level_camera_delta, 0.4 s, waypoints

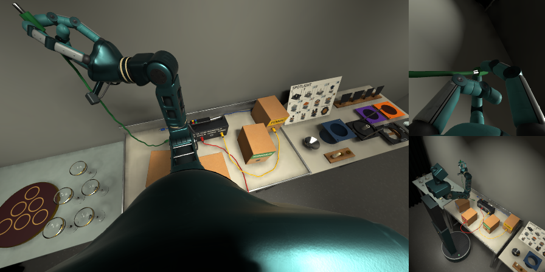R -329 131 327, -82 -57 7, 57 -82 -5, 24, tips 0 30 106, 14 8 153, -13 8 152. Base. Camera 1708, 0 86 51, 100 0 0

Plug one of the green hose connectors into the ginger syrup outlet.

R500500501500500500485t500500500i484491491m516491491 B500500500
